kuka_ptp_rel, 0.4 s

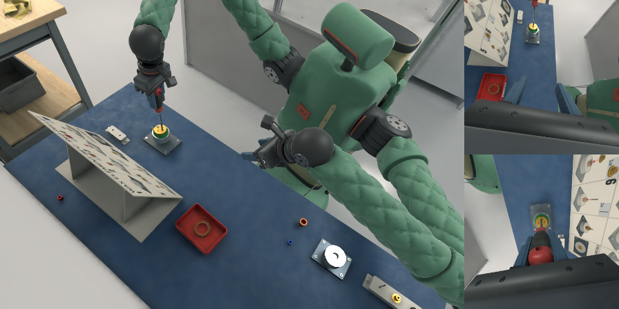R joints -18 134 32 115 130 -78 112, 628 -317 229, 1 0 -100, 95 31 1, 32. L joints 105 49 -72 125 -58 66 -9, 547 31 271, 1 -67 -75, -100 -1 0, 58. Torso joints 454. Base. Camera 936 282 900, -43 -36 -82, -73 68 8

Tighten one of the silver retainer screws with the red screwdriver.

R: PTP_REL {A1 -0.61, A2 -0.75, A3 1.07, A4 -0.20, A5 -0.28, A6 -0.91, A7 20.78}
R: GRIP(0.0)
